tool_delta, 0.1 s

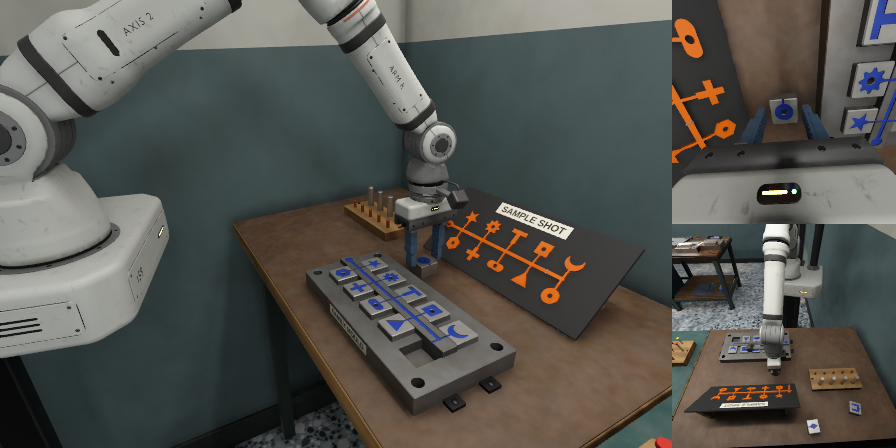R 157 364 669, 0 100 0, -89 0 -45, 51. Base. Camera 400, -2 40 92, 100 4 0

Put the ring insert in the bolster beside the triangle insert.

R500500506 B500500500
